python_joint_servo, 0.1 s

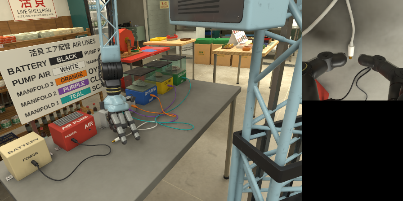R joints -40 73 5 106 -140 -7 -17, 401 411 41, -16 8 -98, -94 -33 12, 19, tips 0 -23 158, 30 122 159, 0 20 160, -30 125 157. Torso joints 845. Base. Camera -368 440 517, 89 -22 -41, -28 -96 -8
arm.servo_j([-0.705, 1.271, 0.093, 1.843, -2.444, -0.122, -0.292])
arm.gripper.move(0.019)
arm.move_thumb(0.000, -0.023, 0.158)
arm.move_index(0.030, 0.122, 0.159)
arm.move_middle(0.000, 0.020, 0.160)
arm.move_ring(-0.030, 0.125, 0.157)
torso.move(0.845)
base.move(0.000, 0.000, 0.000)

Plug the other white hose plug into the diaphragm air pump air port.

arm.servo_j([-0.692, 1.320, 0.102, 1.807, -2.437, -0.105, -0.306])
arm.move_index(0.030, 0.125, 0.157)
arm.move_middle(0.000, 0.021, 0.160)
